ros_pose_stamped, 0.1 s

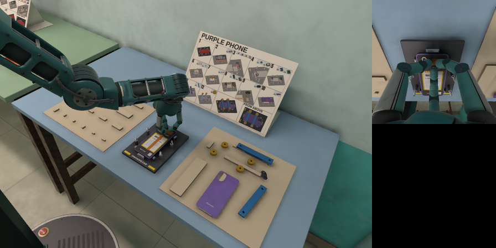R 523 144 46, 0 0 -100, 16 -99 0, 10, tips 0 -14 152, 11 6 152, -12 7 152. Base. Camera 354 -531 719, 25 69 -68, 96 -29 6
pose: {position: {x: 0.5231, y: 0.1439, z: 0.0464}, orientation: {x: 0.997, y: 0.082, z: -0.002, w: 0.001}}
gripper: {position: 0.0103}
thumb: {thumb_x: 0.0000, thumb_y: -0.0138, thumb_z: 0.1518}
index: {index_x: 0.0110, index_y: 0.0064, index_z: 0.1519}
middle: {middle_x: -0.0119, middle_y: 0.0069, middle_z: 0.1517}
base: {forward: 0.0000, left: 0.0000, turn_left: 0.000}

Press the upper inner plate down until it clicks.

pose: {position: {x: 0.5223, y: 0.1428, z: 0.0452}, orientation: {x: 0.997, y: 0.082, z: -0.002, w: 0.001}}
gripper: {position: 0.0110}
thumb: {thumb_x: 0.0000, thumb_y: -0.0142, thumb_z: 0.1528}
index: {index_x: 0.0124, index_y: 0.0073, index_z: 0.1528}
middle: {middle_x: -0.0122, middle_y: 0.0071, middle_z: 0.1528}
